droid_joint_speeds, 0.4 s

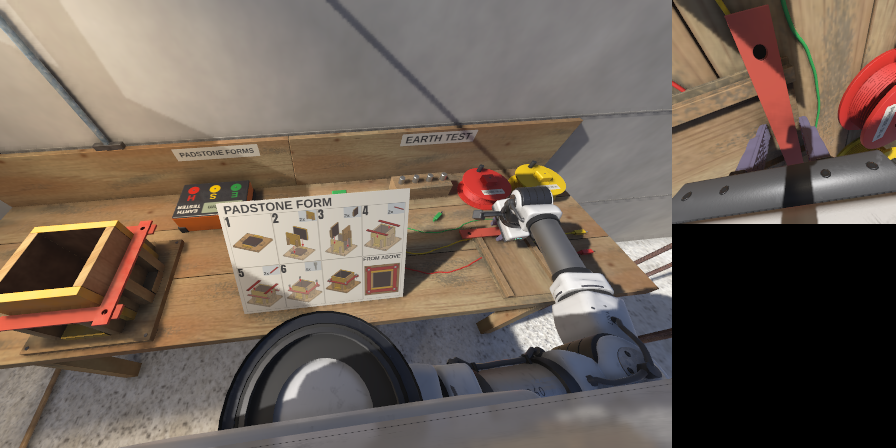R joints 97 80 -94 79 -113 65 -100, 622 -561 31, 25 -31 -92, 96 -1 27, 41. Torso joints 664. Base. Camera 244 -9 647, 60 -7 -80, -11 -99 0

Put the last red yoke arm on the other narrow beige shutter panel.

[-0.02, -0.01, 0.00, -0.04, 0.00, -0.02, -0.02, 0.63, 0.000, 0.000, 0.000, 0.000]
